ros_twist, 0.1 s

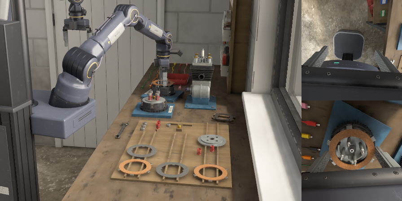R 614 -372 85, 0 0 -100, -89 -45 0, 106. L 377 -20 291, 0 0 -100, 0 -100 0, 110. Base. Camera -1390 -1011 668, 90 31 -31, 33 -94 0

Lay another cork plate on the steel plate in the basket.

right_twist: {linear: {x: 0.002, y: -0.008, z: -0.039}, angular: {x: 0.00, y: 0.00, z: 0.00}}
right_gripper: {position: 0.096}
left_twist: {linear: {x: 0.000, y: 0.000, z: 0.000}, angular: {x: 0.00, y: 0.00, z: 0.00}}
left_gripper: {position: 0.110}
cmd_vel: {linear: {x: 0.000, y: 0.000}, angular: {z: 0.00}}
